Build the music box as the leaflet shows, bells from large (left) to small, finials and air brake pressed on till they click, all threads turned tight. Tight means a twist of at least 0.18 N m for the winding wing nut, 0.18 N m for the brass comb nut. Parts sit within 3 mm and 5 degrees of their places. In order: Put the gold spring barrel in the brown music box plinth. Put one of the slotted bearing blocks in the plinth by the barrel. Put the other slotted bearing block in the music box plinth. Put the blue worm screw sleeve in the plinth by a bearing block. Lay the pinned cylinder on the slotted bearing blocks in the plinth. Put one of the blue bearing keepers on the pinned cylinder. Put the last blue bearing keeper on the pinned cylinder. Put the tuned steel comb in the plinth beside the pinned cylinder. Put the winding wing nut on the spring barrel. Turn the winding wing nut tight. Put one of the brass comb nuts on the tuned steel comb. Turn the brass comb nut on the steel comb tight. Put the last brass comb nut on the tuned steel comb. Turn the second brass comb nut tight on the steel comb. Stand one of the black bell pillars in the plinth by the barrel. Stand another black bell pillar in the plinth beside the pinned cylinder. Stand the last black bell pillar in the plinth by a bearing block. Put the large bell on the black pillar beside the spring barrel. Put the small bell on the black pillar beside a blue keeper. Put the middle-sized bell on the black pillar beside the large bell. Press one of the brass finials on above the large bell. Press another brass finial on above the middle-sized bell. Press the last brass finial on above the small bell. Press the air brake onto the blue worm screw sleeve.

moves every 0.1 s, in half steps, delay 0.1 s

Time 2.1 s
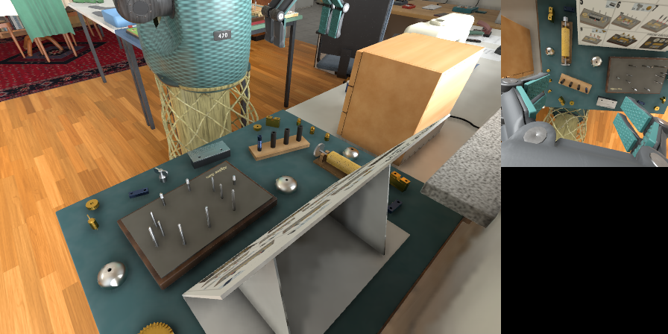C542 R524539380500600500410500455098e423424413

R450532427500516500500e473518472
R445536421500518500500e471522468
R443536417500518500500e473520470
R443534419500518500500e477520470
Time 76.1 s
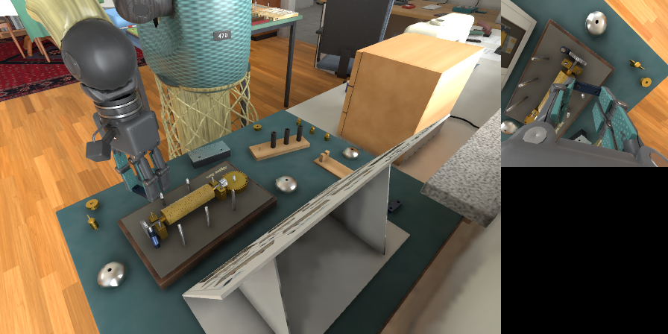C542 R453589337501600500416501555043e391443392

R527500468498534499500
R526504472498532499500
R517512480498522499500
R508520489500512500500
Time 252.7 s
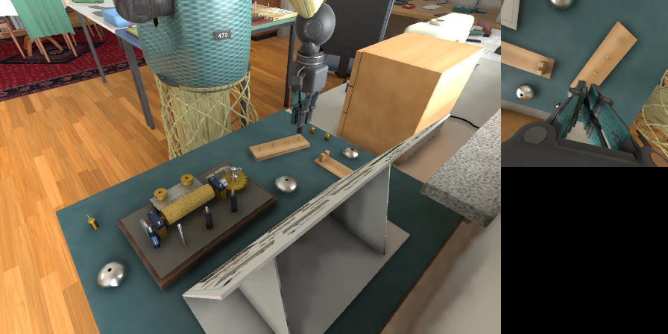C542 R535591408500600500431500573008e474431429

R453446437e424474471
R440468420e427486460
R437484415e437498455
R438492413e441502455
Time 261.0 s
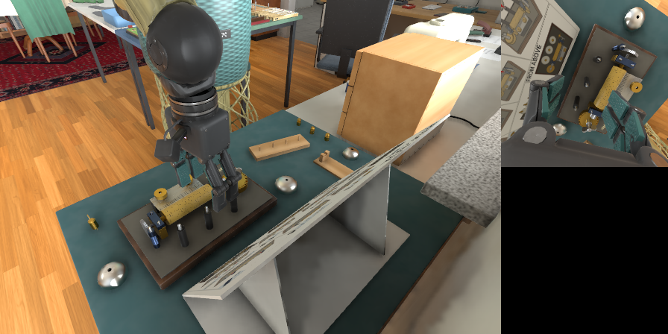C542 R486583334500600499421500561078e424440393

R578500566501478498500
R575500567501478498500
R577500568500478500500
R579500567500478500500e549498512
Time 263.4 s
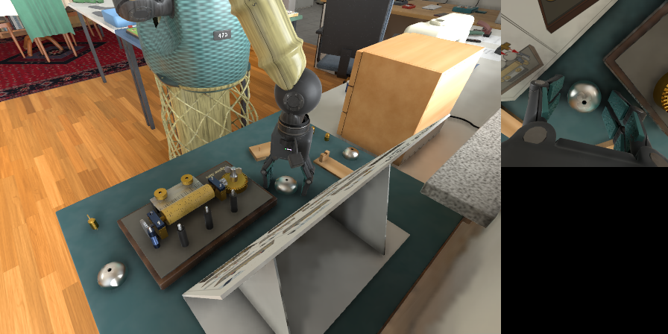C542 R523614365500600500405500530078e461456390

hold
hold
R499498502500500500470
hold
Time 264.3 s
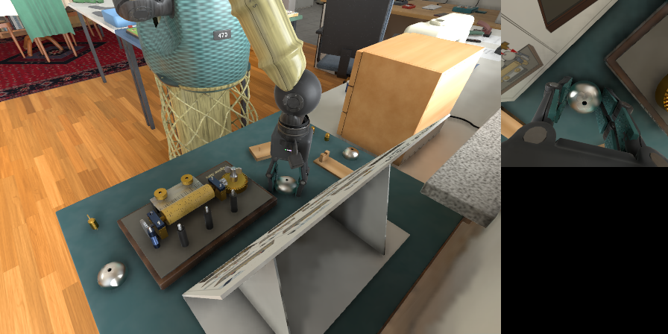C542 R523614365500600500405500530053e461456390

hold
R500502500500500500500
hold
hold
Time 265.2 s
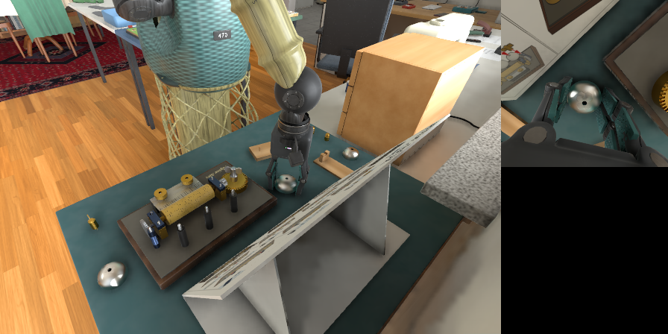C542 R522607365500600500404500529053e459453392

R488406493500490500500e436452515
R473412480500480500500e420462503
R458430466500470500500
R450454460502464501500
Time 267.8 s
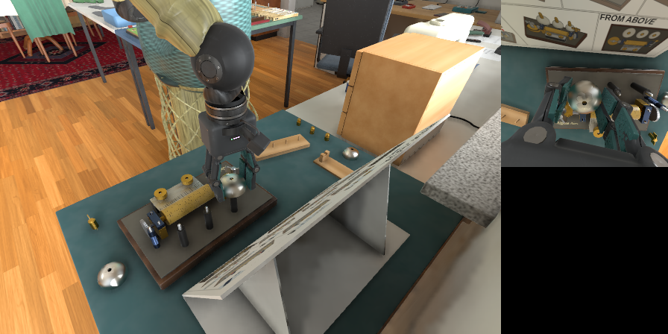C542 R492591341501600500411500454053e409455380

R500508500
R500508503
R500510503
R500510500
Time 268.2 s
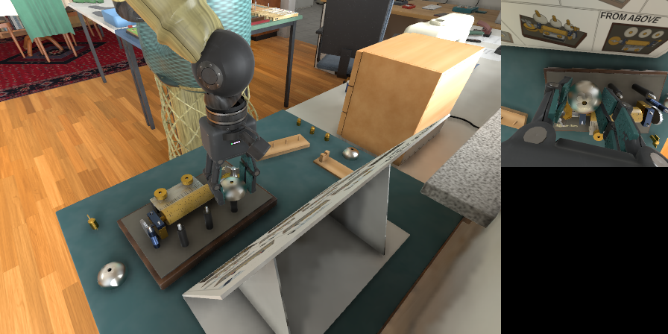C542 R492593341501600500411500454053e410456379

R501508498
R500508500
R500510503
R502510501
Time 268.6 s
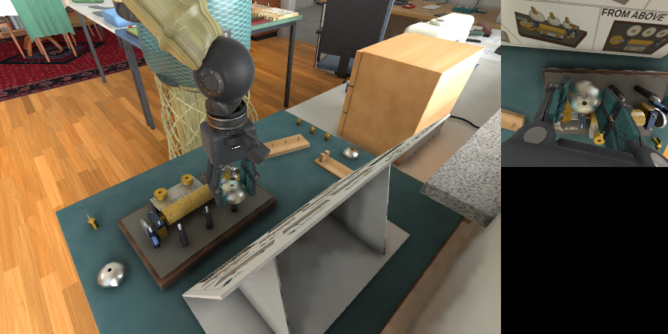C542 R492595340501600500411501454053e411457378

R500510500
R500510500e498508493
R499510502
R500508500
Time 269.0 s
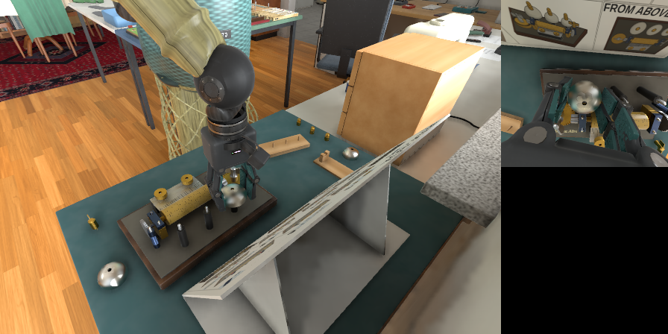C542 R492598340501600500411501453053e411458377

R500508500
R500508500
R502510501
R502510501
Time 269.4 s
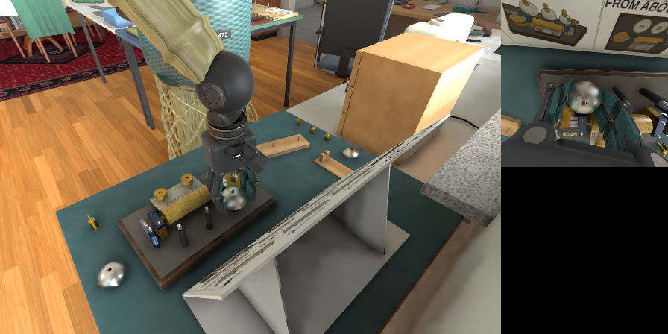C542 R492600340501600500411500453053e412459377

hold
hold
R500500500
hold
hold
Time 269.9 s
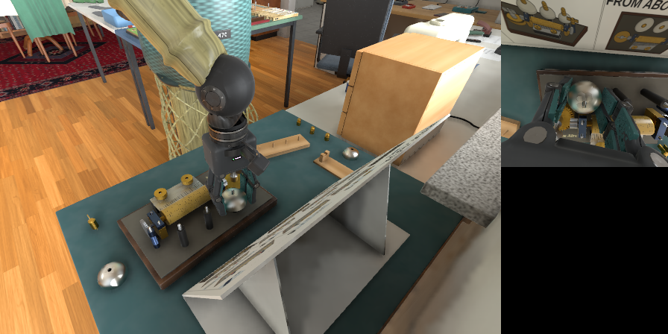C542 R492600340501600500411500454053e412459377

hold
R502500501500500500510
hold
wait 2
R500494500
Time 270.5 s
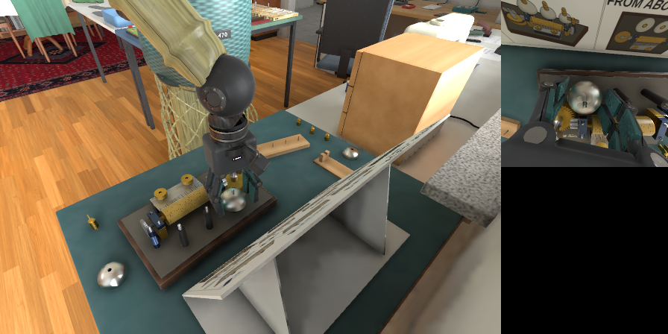C542 R492600340501600500411501454063e412459377

R500480500
R500462503500498500503
R508446509
R526442519500498500500e497474518
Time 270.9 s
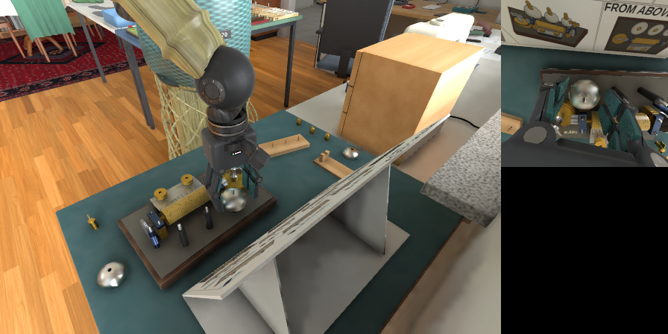C542 R492594341501600500412501453066e410455379

R552454537500496500500e522478517
R573472550500494500500e551482516
R584486558502492501500e566488512
R585496559502492501500e571494509
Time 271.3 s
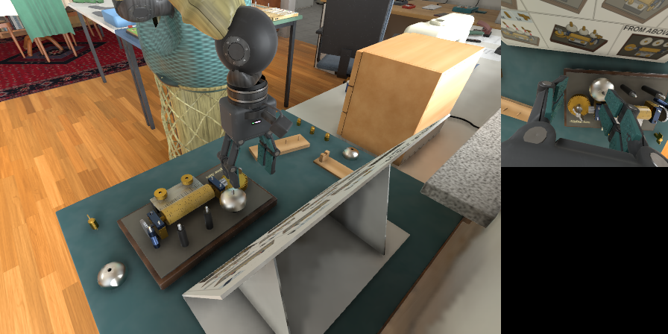C542 R507585351501600500414500449066e420451383

R585500559500492500500e573498510
R584500561500492500500e572500511
R584500561500492500500e570500513
R584500561500492500500e571502516
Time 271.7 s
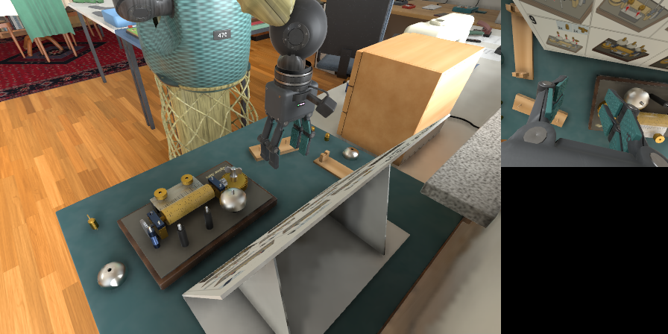C542 R524586363500600500417500444066e436450386

R585500559500490500500e571504516
R584500558501492498500e570506517
R584500558501492498500e568508519
R584500561500492500500e570512520
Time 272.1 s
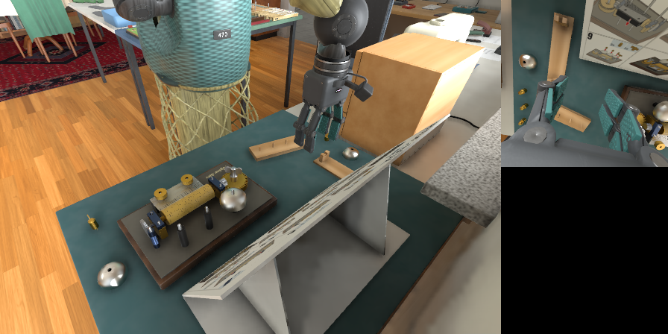C542 R543586376500600500421500439066e453452390

R583500560500492500500e569512522
R583506560501492498500e569516522
R581516556501492498500e572524521
R571536549500494500500e570532517
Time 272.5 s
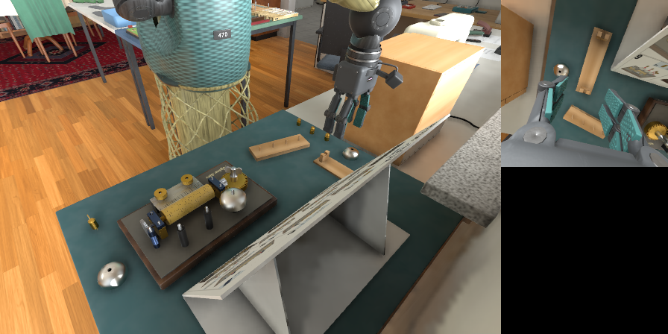C542 R561587389500600500424500434066e469456395

R551562536498496499500e564542508
R527574520500496497500e550542500
R511560508e532532497
R502540501e518522496
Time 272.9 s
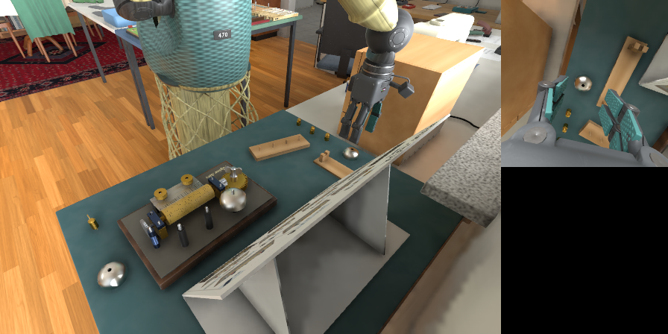C542 R571600396499600500427500432066e480464396

R498524499e508514496
R497516500
R500508500
R500504500
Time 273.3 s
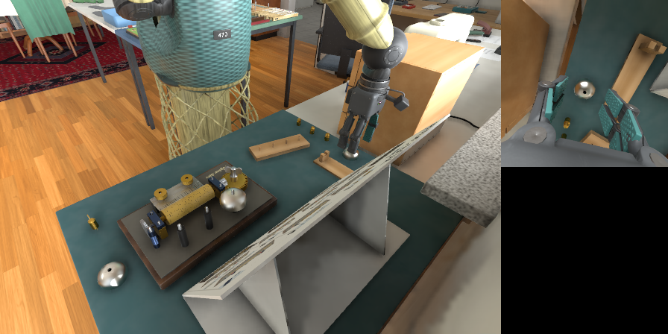C542 R571605396500600500427500432066e482466395

hold
hold
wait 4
R498500499
hold
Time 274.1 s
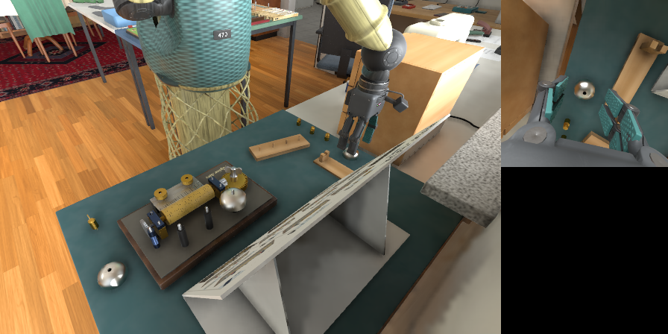C542 R571605395500600500427500432066e482466395

hold
hold
R500514500
R500528500
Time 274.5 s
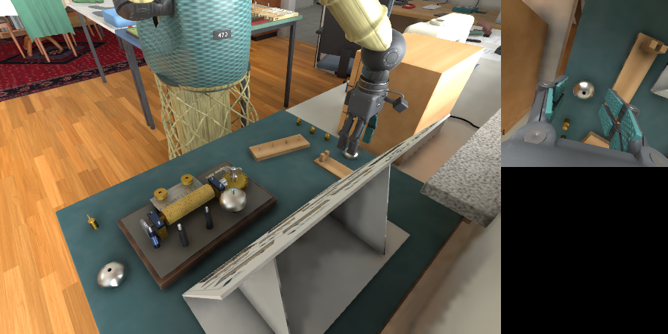C542 R571606395500600500427500432066e482467395

R499534502
R499532502500502500500
R500522500
R500512500
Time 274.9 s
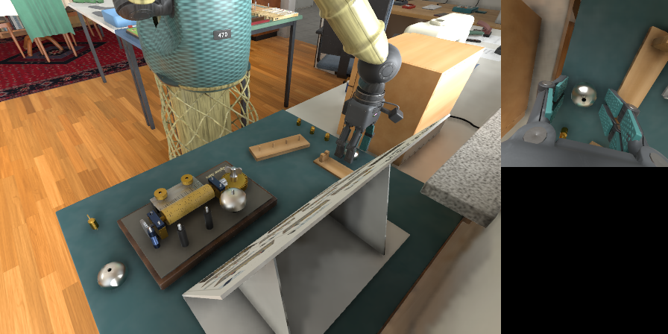C542 R571613395500600500426500432066e485471395

R500506500
hold
hold
R500498500500500500469
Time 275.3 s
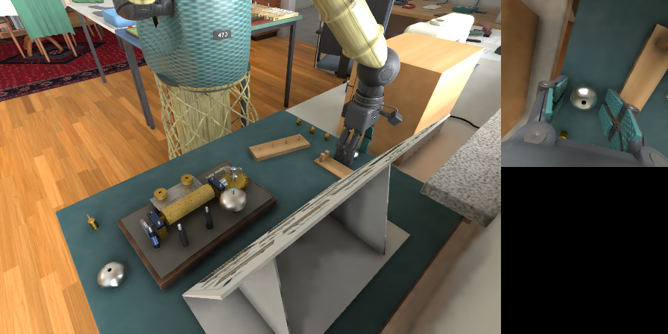C542 R571614395500600500426500432066e485471395

hold
hold
R500500500
hold
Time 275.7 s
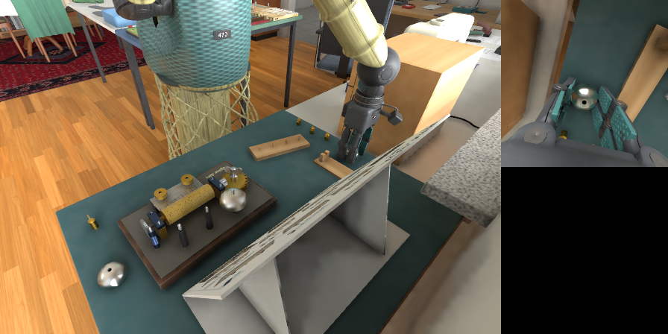C542 R571614395500600500426500432041e485471395

hold
R500478500e490492497
R498452499e477476500
R489424494500498500500e462458501
R476410485e445450496
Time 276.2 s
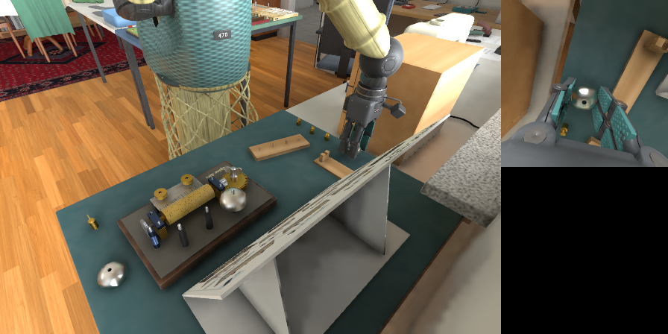C542 R570604395500600500427500432041e480465395

R454422465500496500500e431454485
R433446449502494501500e419466474
R419470439502494501500e417480467
R414484435500494500500e415488466
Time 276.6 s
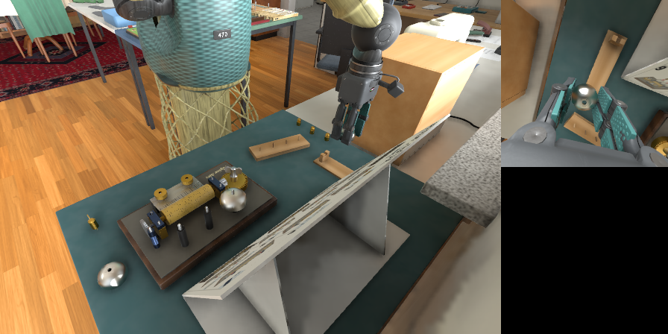C542 R556591385500600500429500429041e463457390

R412492434499494502500e417492467
R412492434499494502500e417494470
R414490435500494500500e415496473
R414490435500494500500e415498476
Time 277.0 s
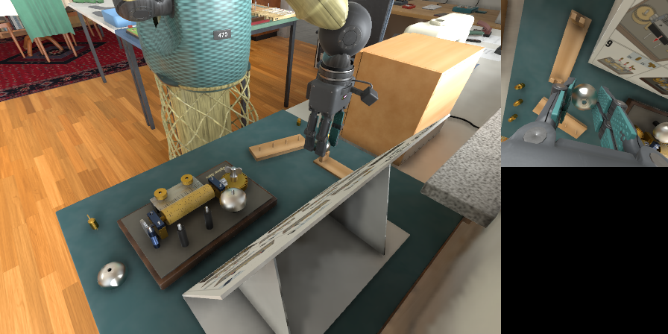C542 R537590370501600500433500426041e444456383

R412490434500494503500e417502477
R414492435500494503500e417504480
R414492435500494500500e415504483
R414490435500494500500e415506486
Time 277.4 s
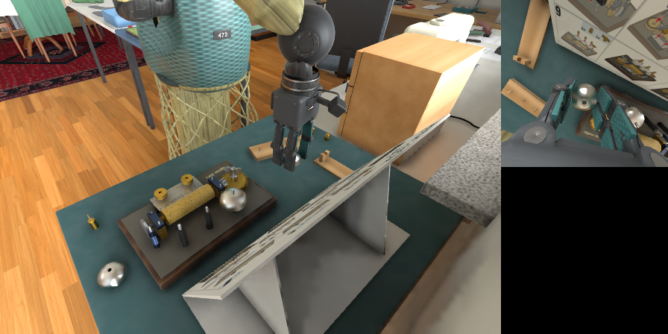C542 R517588356501600500436501423041e424456379

R414490435499494502500e416510489
R414492435499494502500e419512491
R415492436500492500500e419512494
R414490435500492500500e421514495
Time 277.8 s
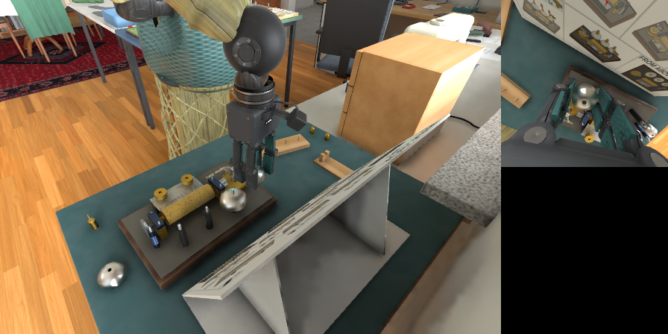C542 R495586339501600500441501419041e405459377

R414490435499494502500e421516498
R414492435499494502500e427518500
R417494437499494502500e432520501
R420498440500494500500
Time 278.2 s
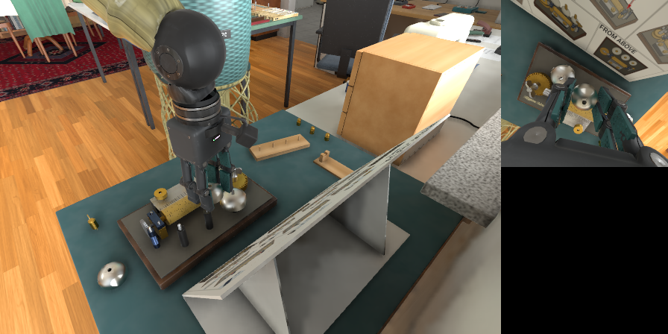C542 R476584325501600500445500416041e388464377

R441510455
R465522473499498502500
R487522488
R498516499
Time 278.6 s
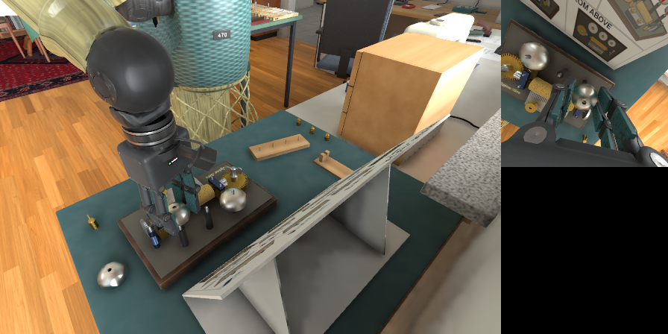C542 R469588320500600500447500415041e383467376

R500510503
R502506501
hold
hold
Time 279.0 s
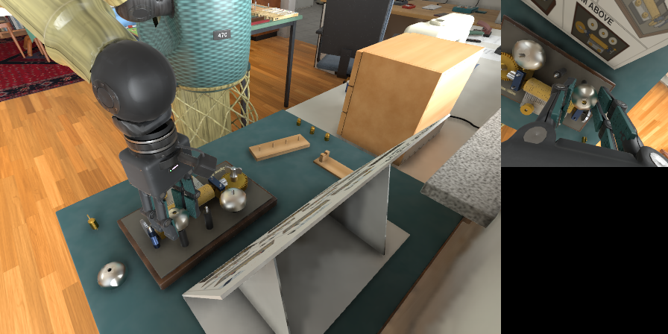C542 R469590320500600500447500416041e383468375

hold
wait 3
R502500501
R503504500
R503508500
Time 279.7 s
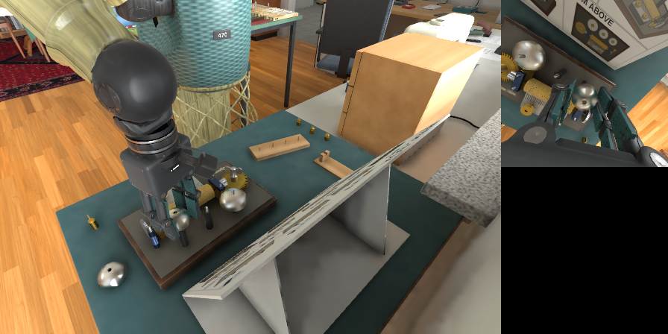C542 R470590320500600500447500415041e384468375

R502510501
R502508501
R500508500e494510495
R500510500e494510495
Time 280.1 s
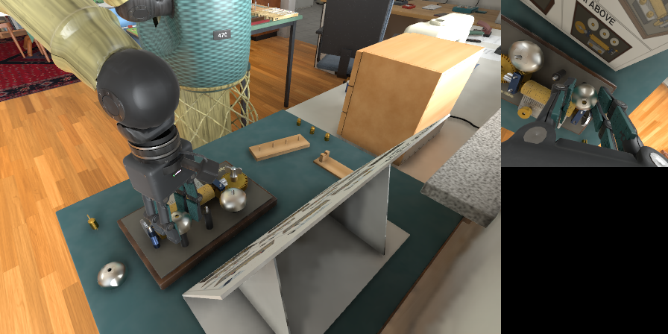C542 R470592320500600500447500415041e384469374

R499512502e500506497
R500510503
R502508501
R502508501
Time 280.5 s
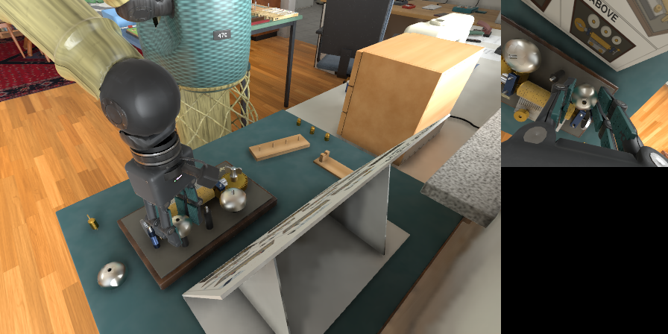C542 R470595320500600500447500415041e384471373

R500510500
R500510500
R502508501
R502508501
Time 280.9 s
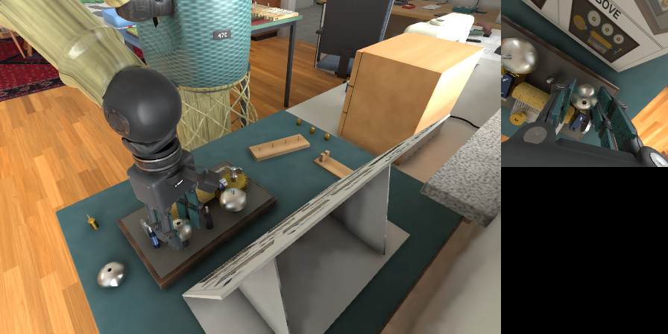C542 R470597320500600500447500415041e385471373

R502510501
R500510500
R500510500
R502508501
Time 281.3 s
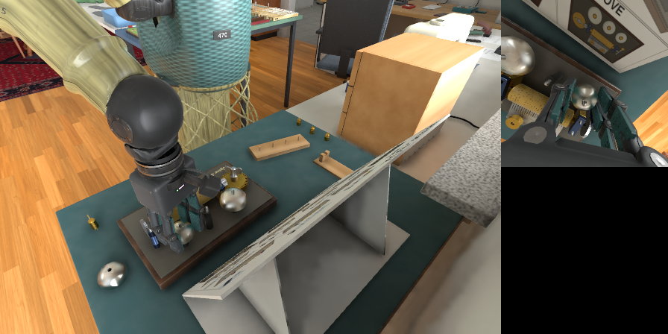C542 R470600320500600500447500415041e386472372

R502506501
hold
hold
R500500500
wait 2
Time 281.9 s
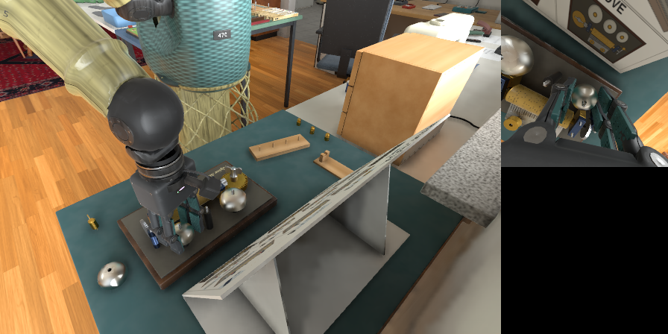C542 R470600320500600500447500415041e386472372

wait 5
R500500500500500500510
hold
hold
R502498501
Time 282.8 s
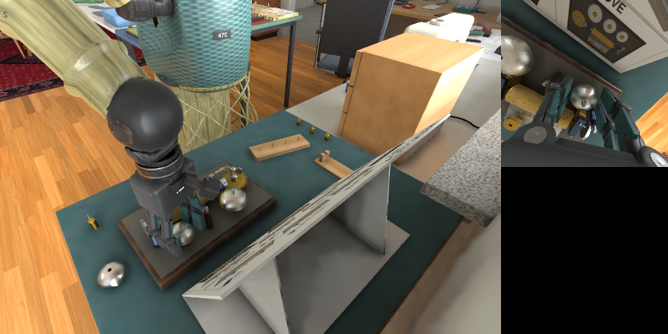C542 R469600319500600500447500415051e386473372

R502494501
R502482501
R499468502498502499500
R494454501500508500500
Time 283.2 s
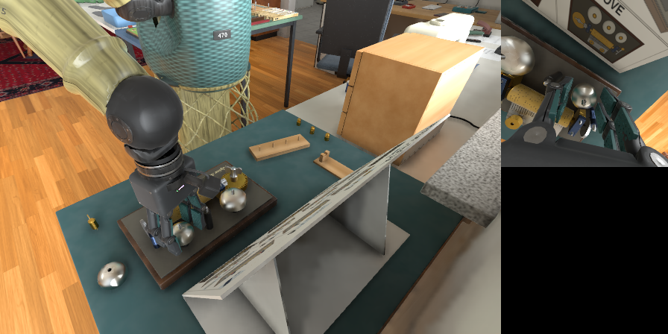C542 R470597319501600500446500416051e385470373

R488446499500516500521
R484458495500524500500e482480517
R479474492502532501500e483488512
R474486491502536501500
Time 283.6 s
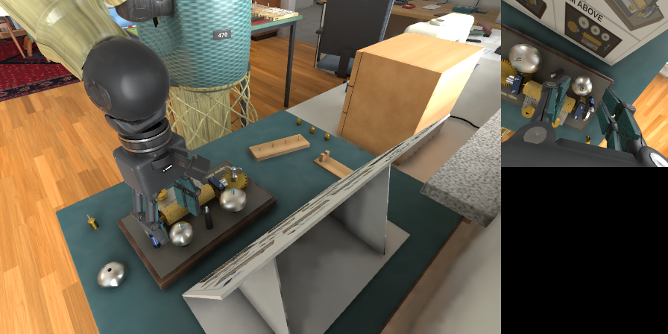C542 R467588319501600499435500424072e382466377

R474488491500536500500
R476490492500536500500
R476494492500536500500
R477498490502536501500e497490508
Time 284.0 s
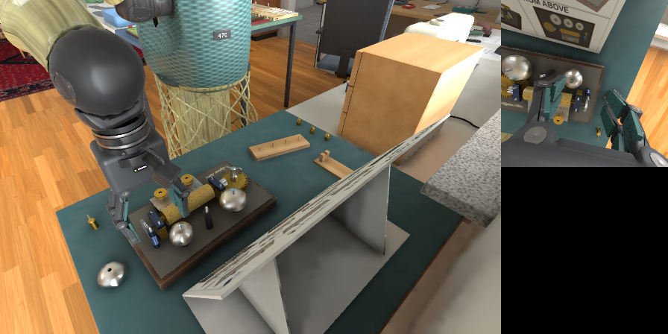C542 R461585317501600500416501446072e380463380

R476500492502536501500e496494505
R474500491499536502500e497490508
R476498492499536502500
R476496492500536500500
